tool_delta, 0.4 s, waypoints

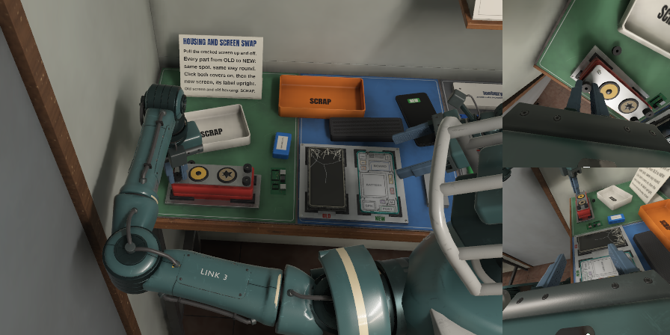R 290 863 734, -86 51 5, 6 1 100, 78. L -156 939 747, 0 100 0, 92 0 38, 16. Base. Camera 1010, 0 77 63, 100 0 0

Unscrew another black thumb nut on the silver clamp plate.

R500500500500500500500 L500500500500500397490
